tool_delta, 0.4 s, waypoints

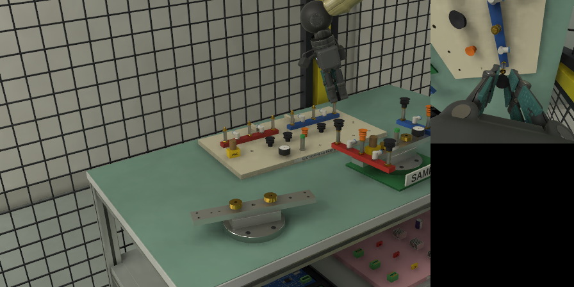R 319 483 1387, 27 96 0, -2 0 100, 21. Base. Camera 570, -3 41 91, 100 7 0

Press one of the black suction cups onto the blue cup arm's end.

R504501503500501500479 B500500500
